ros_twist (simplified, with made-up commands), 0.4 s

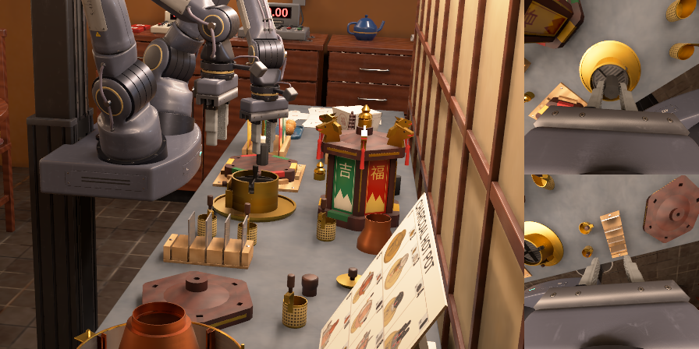R 292 -338 261, 0 0 -100, -18 -98 0, 44. L 348 -30 163, 0 -1 -100, -72 -70 1, 28. Base. Camera 579 -1893 651, -12 95 -28, 99 13 4

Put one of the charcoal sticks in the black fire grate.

right_twist: {linear: {x: 0.000, y: 0.001, z: 0.000}, angular: {x: 0.00, y: 0.00, z: 0.00}}
right_gripper: {position: 0.044}
left_twist: {linear: {x: 0.005, y: 0.000, z: -0.053}, angular: {x: 0.05, y: 0.00, z: 0.00}}
left_gripper: {position: 0.025}
cmd_vel: {linear: {x: 0.000, y: 0.000}, angular: {z: 0.000}}
